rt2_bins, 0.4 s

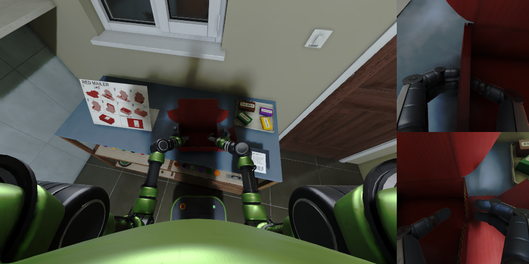R 536 -114 61, 81 17 -57, 14 -99 -9, 38, tips 0 -29 131, 12 27 132, -12 26 132. L 537 124 21, 68 -1 -73, 1 -100 2, 7, tips 0 11 128, 12 -13 130, -12 -13 130. Base. Camera 96 0 833, 50 0 -86, 1 -100 0

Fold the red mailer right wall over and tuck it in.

0 126 116 147 128 222 130 154 128 128 128 128 128 128 128 129 128 128 128 128 128 128 128 245 128 128 128 128 128 128 128 128 128 128 128 128
